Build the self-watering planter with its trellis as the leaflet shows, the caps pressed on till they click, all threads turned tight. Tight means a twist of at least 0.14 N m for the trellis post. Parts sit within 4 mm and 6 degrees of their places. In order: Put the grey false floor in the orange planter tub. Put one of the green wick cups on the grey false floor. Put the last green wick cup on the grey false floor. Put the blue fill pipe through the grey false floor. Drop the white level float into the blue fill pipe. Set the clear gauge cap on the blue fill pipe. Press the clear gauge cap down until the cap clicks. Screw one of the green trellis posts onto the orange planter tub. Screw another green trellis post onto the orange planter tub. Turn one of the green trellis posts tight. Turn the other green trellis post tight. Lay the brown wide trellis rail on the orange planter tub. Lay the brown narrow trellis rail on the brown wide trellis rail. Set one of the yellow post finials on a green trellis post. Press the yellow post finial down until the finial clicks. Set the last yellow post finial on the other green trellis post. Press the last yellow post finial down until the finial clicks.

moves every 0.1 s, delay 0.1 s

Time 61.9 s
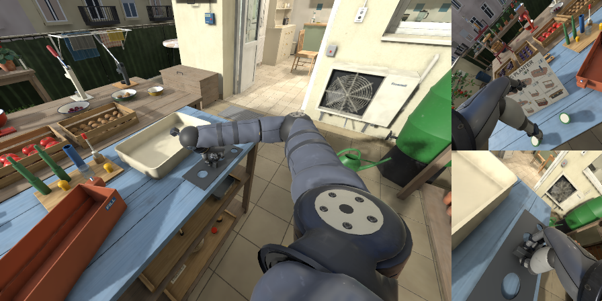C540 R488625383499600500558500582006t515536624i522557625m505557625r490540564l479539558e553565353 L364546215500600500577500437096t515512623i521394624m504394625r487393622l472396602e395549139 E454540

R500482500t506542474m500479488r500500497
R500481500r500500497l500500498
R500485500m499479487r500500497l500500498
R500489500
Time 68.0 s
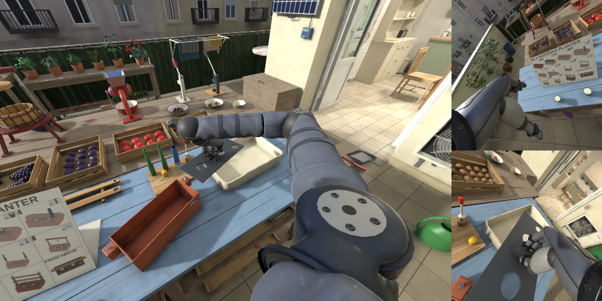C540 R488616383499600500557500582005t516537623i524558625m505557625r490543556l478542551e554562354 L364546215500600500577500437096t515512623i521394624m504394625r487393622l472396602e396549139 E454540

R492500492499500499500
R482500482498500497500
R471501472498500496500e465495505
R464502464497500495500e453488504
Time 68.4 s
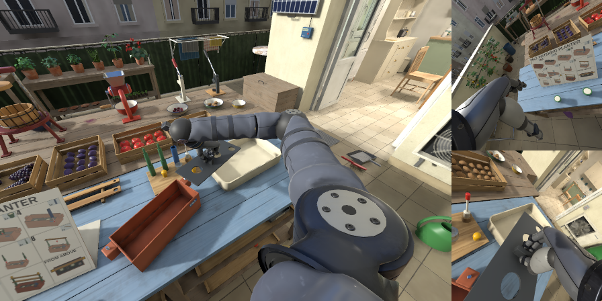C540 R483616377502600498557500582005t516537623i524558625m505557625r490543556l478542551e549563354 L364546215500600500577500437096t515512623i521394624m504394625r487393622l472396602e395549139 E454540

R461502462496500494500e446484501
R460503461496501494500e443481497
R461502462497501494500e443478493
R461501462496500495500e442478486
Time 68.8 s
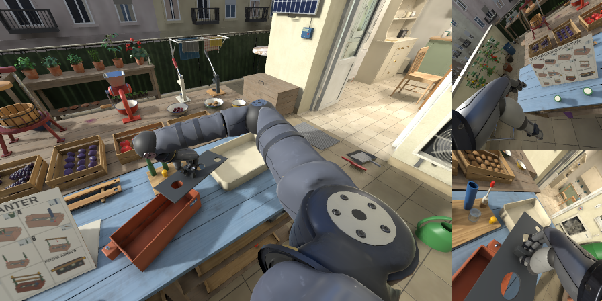C540 R465618361511599493558500582005t516537623i524558625m505557625r490543556l478542551e527557355 L364546215500600500577500437096t515512623i521394624m504394625r487393622l472396602e396549139 E454540

R461501461496500495500e445480482
R461502461496500495500e445479476
R461504461496500495500e445482470
R463506463496500495500e448487466
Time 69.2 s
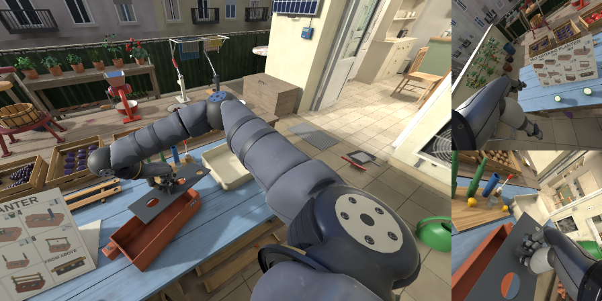C540 R448619344519597487558500582005t516537623i524558625m505557625r490543556l478542551e501547348 L364546215500600500577500437096t515512623i521394624m504394625r487393622l472396602e396548139 E454540

R469512470497500495500e458500469
R478517479497500496500
R490517489
R498514498
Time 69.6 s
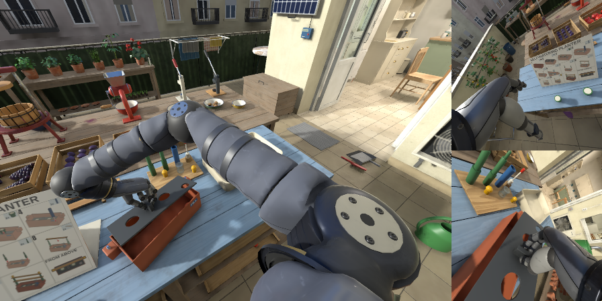C540 R436625332525595482558500581005t516537623i524558625m505557625r490543556l478542551e483547335 L364546215500600500577500437096t515512623i521394624m504394625r487393622l472396602e396549139 E454540

R501510501t503540477i495475487m499477485
R500505500500500500500
hold
R500500500
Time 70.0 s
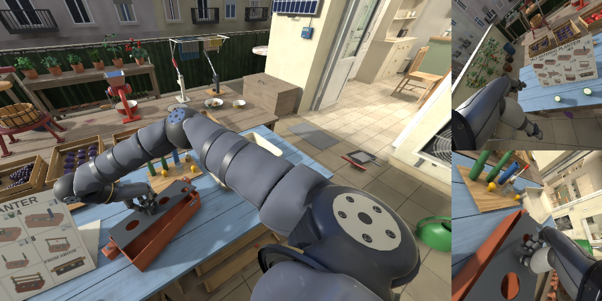C540 R435629332525595482558500581005t515537623i522558625m506557625r490543556l478542551e481551334 L364546215500600500577500437096t515512623i521394624m504394625r488393622l472396602e395549139 E454540

hold
hold
hold
hold
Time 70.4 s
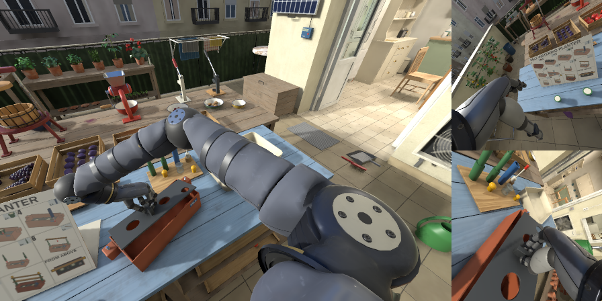C540 R436629332525595482558500581005t515537623i522558625m506557625r490543556l478542551e481551334 L364546215500600500577500437096t515512623i521394624m504394625r487393622l472396602e396549139 E454540

R500503498503497498500
R499508497505494497500
R500509498504495498500
R500508499
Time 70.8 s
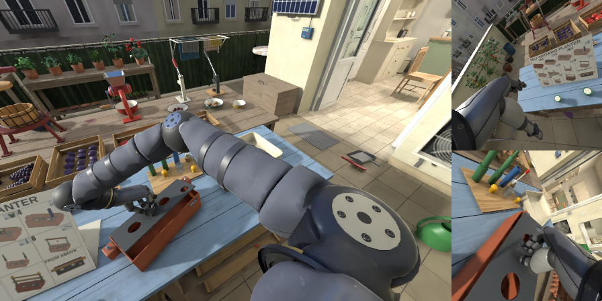C540 R436631332529595488553495584005t515537623i522558625m506557625r490543556l478542551e479552332 L364546215500600500577500437096t515512623i521394624m504394625r487393622l472396602e396549139 E454540

R500508500
R501507501
R501504500
hold
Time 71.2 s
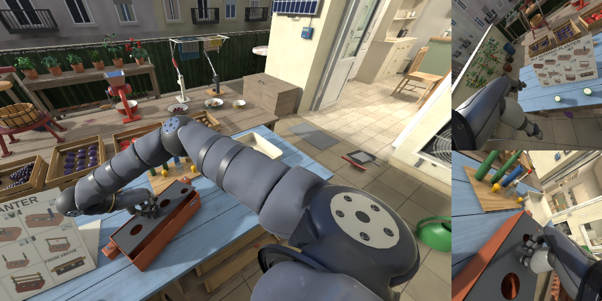C540 R436635331529595488553494585005t515537623i522558625m506557625r490543556l478542551e478554331 L364546215500600500577500437096t515512623i521394624m504394625r487393622l472396602e396549139 E454540

hold
hold
R500507500
R500515501
R500518501499500500500
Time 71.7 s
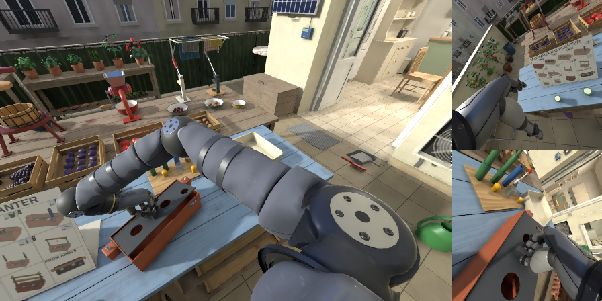C540 R436636331529595488553494585005t515537623i522558625m506557625r490543556l478542551e478555331 L364546215500600500577500437096t515512623i521394624m504394625r487393622l472396602e396549139 E454540

R500517500500500501500e498509497
R502514499504500506500e500502501
R504510498508500511500
R505507497510500514500
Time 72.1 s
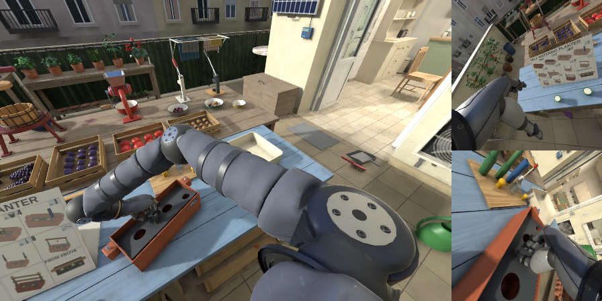C540 R436644331525596490553495585005t515537623i522558625m506557625r490543556l478542551e478559331 L364546215500600500577500437096t515512623i521394624m504394625r487393622l472396602e396549139 E454540

R505507497509500514500t502540477e510502510
R504509497507500511500e508508507
R502510498505500507500e506511504
R501511499e503513501
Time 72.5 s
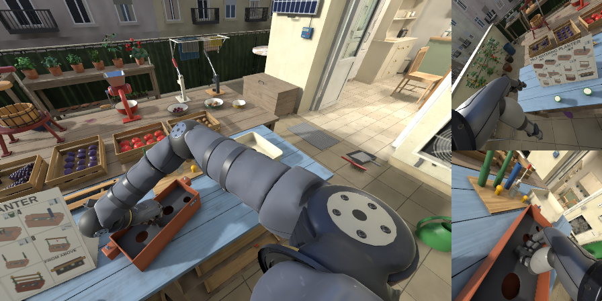C540 R437648331506600504554493584005t515537623i522557625m506557625r490543556l478542551e482560335 L364546215500600500577500437096t515512623i521394624m504394625r487393622l472396602e395549139 E454540

R501511500e504513501
R500506501
hold
hold
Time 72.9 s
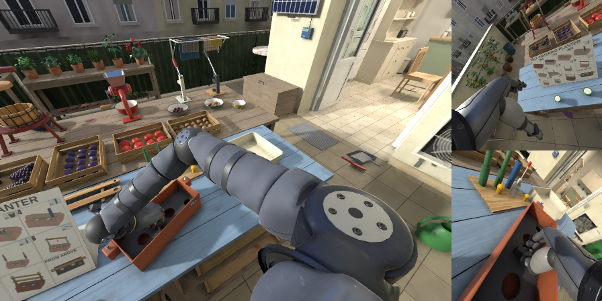C540 R437652331504600506554493584005t515537623i522557625m506557625r490543556l478542551e483565335 L364546215500600500577500437096t515512623i521394624m504394625r487393622l472396602e396549139 E454540

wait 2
Lr500502500
Li501500500m501500500r500520501l501508504
Li502500500r501551487l503537506
Li502500500m502500500r502561457l507561486
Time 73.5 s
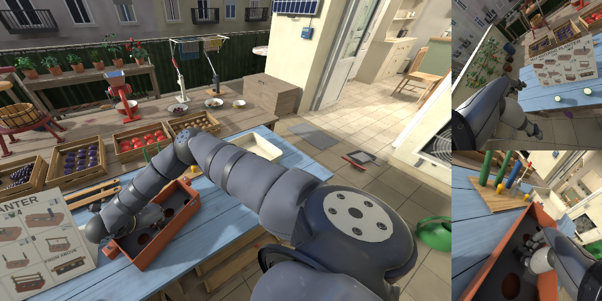C540 R437652331504600506554493584005t515537623i522557625m506557625r490543556l478542551e483565335 L364546215500600500577500437096t515512623i522395624m505394625r488408623l473402605e396549139 E454540

Lr502540448l506552460
Lr502514464l504525456
Lr501501488l500503475
Lr500500498l500500492
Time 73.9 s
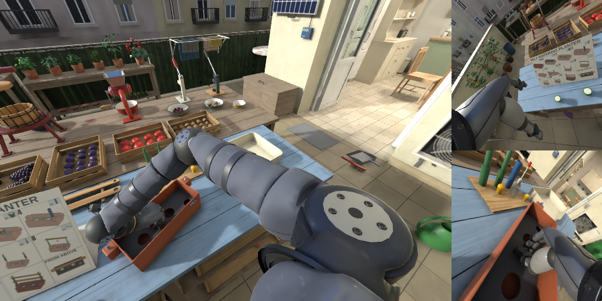C540 R437652331504600506554493584005t515537623i522557625m506557625r490543556l478542551e483565335 L364546215500600500577500437096t515512623i523394624m506394625r490460570l479462567e396549139 E454540

R500501500t501531485i498481491m499482489 L500502501t500496501i500507501m500504500r500499496l500499495
Rt500511496i500493498m500493497 L502511507500501500500t500488501i500515501m500512500
Rt500499500i499501500m500501500 L504522513500502500500i501514501m500512500
Rt499499500i498502500m500502500 L506535520500504500500t500487500i501510500m500512500
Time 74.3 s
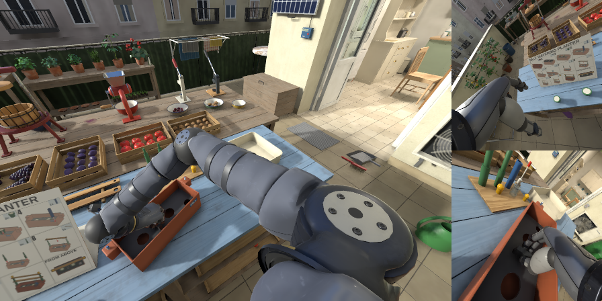C540 R437652331504600506554493584007t516536624i524558625m506557625r490543556l478542551e483565335 L365549217500600500577500436084t515504624i523406626m506402625r490460566l478461560e396549139 E454540

R500500500t499498500i499503500m500503500 L508543525500505500500t500495500i500504500m500505500
R500492500t499497500i499504500m500504500 L509546527500505500500t500495500m500505500
R500480500t500489500i500511500m500510500r500500503l501498504 L509547527500505500500t500495500i500501500m500502500
R500466500t500491500i501508500r500499504l500499503 L509547527501505500500t500487500i500505500m500505500r500500498l501500498
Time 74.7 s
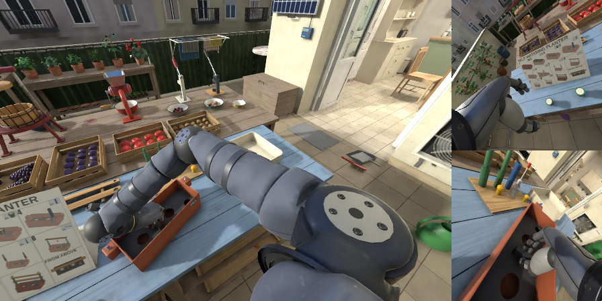C540 R437649331504600506554493584015t515532624i522562625m506562625r490543556l478542551e483564335 L368568228500600499572500430069t515495624i524412626m506411625r490460566l478461560e398549136 E454540

R502456501500499500500r500498507l501498506e507471509 L509547527501505500500t500496500i500501500m500502500r499500500l501500500
R507453504500495501500r500499504l500499503e513465513 L509547527500505500500t500503500i500499500r500500501e494507506
R514456507499489500500r500501503l500500503 L509547527500505500500m500499500r500500501l500500501e486511516
R525463512499485500500r500500502l501500502 L509546528500505500500e484515519
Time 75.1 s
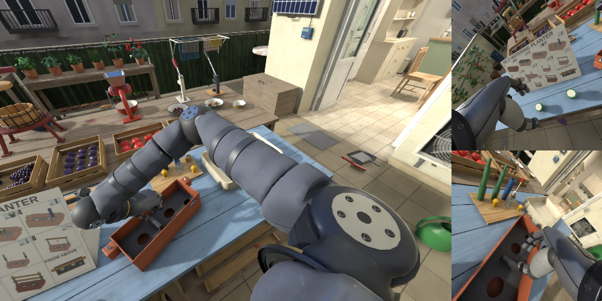C540 R439631332503600506549494587030t515524624i523569625m506569625r490541563l478539557e487552340 L373590240500600500566500425062t515491624i524414626m506413625r490460566l479461559e395552140 E454540

R535471517499483500500t500500501r500500502l501500502 L509546528500505501500
R540475519499483500500 L509546527500505501500
R541477519499483500500r500499501l500500501 L510547527500504500500
R541477519499482500500r500499501e562478515 L509547527501504500500
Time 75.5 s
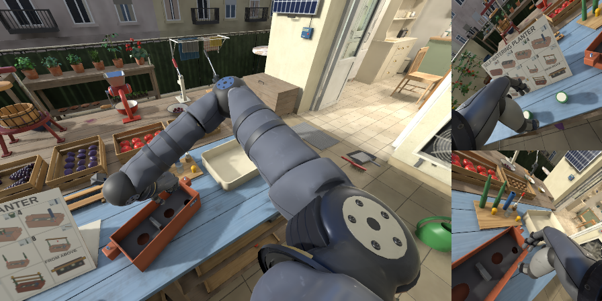C540 R454618338501600505526495597030t515524625i523569625m506569625r490541565l479539559e506540349 L377611252500600499560499420065t515493624i524413626m506413625r490460566l479461560e388560150 E454540

R541477519499482499500e568481510 L508547527501505500500e491525526
R541477519499483499500r500500501e574488506 L508547526500505501500e492525526
R542478520499483500500e579495500 L508546524500505501500e494526525
R541478519499482500500e585510493 L507542519500504500500
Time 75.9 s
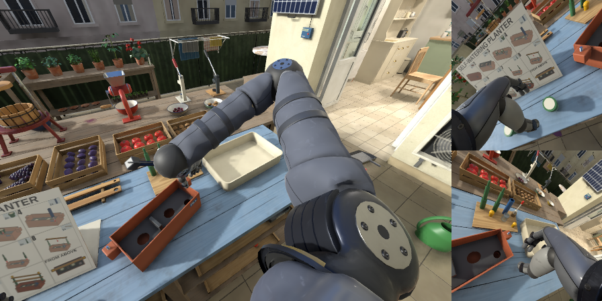C540 R473607347500600503498497600030t515524625i523569625m506569625r490540566l478539559e537532353 L381632264500600500554500416065t515493624i524413626m506413625r490460566l479461560e383571162 E454540

R541478518499482500500e588524485 L505535513500503500500
R542477519499483499500 L503525507501502500500
R542477519499483499500 L501516502501502501500
R541478519499482499500 L499509500500501501500
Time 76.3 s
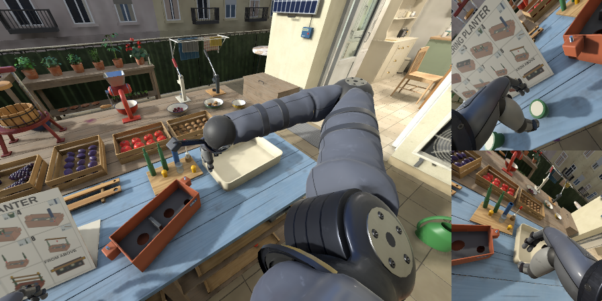C540 R491597355499600502471498596030t515524625i523569625m506569625r490540566l478539559e574540346 L382646269500600500550500413065t515493624i524413626m506413625r490460566l479461560e383580169 E454540

R541478519499482499500 L500506500500500500500
R538479518499483499500
R534482516500485499500
R526487512500489499500
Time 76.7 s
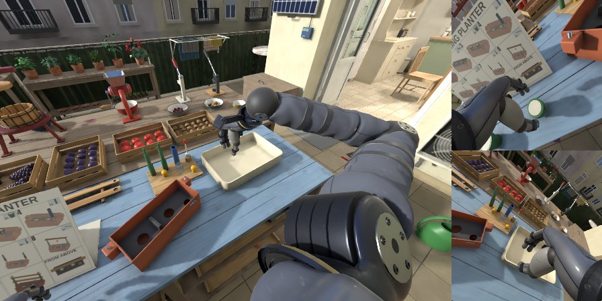C540 R508587362499600500448499585030t515524625i523569625m506569625r490540566l478539559e598558329 L382648269500600500550500413065t515493624i524413626m506413625r490460566l479461560e383581169 E454540

R517491508500492499500 L499500499
R511493506500494500500
R509495505500496500500
R505497502
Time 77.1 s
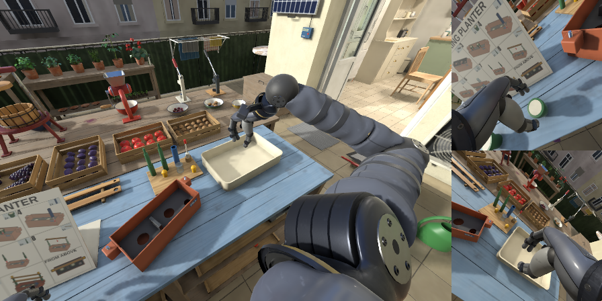C540 R516583366499600500438499579030t515524625i523569625m506569625r490540566l478539559e602565322 L382648269500600500550500413065t515493624i524413626m506413625r490460566l479461560e384581169 E454540

R502499501
R500500500
hold
L500501500
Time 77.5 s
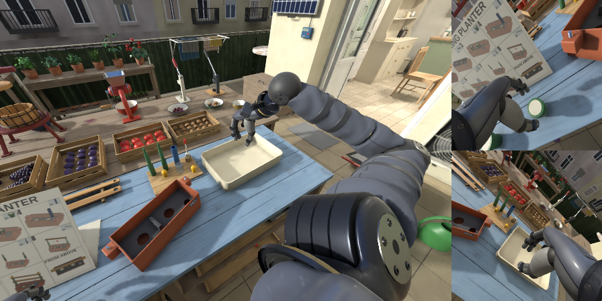C540 R517583366500600500437500578030t515524625i523569625m506569625r490540566l478539559e603565322 L382648268500600500550500413065t515493624i524413626m506413625r490460566l479461560e384581169 E454540

L502507499
L503513499t500495500i500503500m500504500
L502515499t500494500i500504500m500505500
L501514499i500504500m500505500
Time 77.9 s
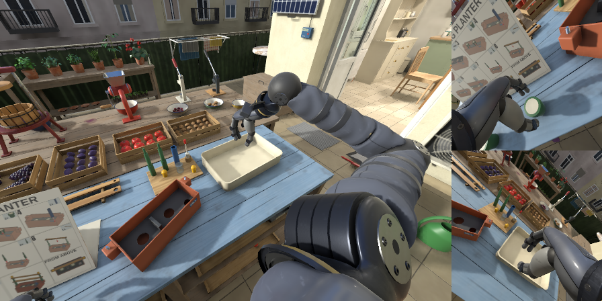C540 R517583366500600500437500578030t515524625i523569625m506569625r490540566l478539559e603565322 L383652268500600500550500413061t515491624i524415626m506415625r490460566l479461560e384582169 E454540

L501508500t500496500i500504500m500505500
L500503500t500496500i500505500m500505500
Lt500496500i500505500m500505500
Lt500496500i500505500m500505500
